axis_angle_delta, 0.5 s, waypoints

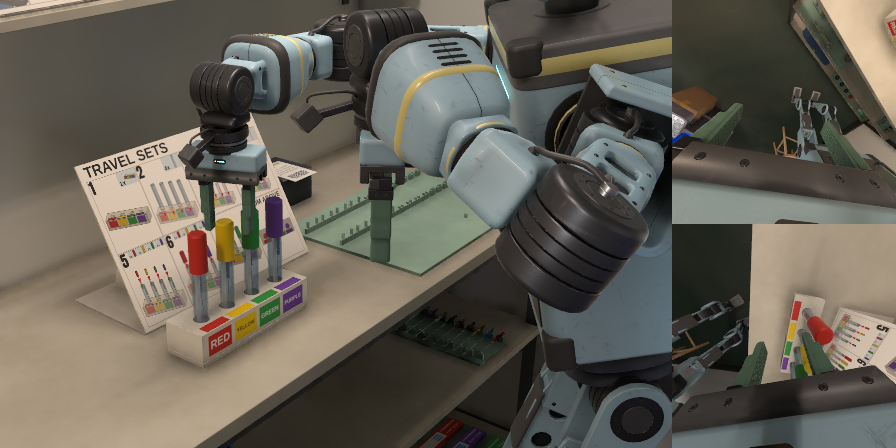R 508 -1 239, -1 0 -100, 98 -20 -1, 50. L 280 324 381, 0 0 -100, 0 -100 0, 110. Base. Camera 280 1299 807, 5 -92 -40, -100 -5 1

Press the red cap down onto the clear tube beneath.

right position: -3.7 1.6 0.0; rotation: 0.48 0.86 -0.17 0.1
left position: 0.0 0.0 0.0; rotation: 0.40 -0.91 0.06 0.1
base: 0.0 0.0 0.0
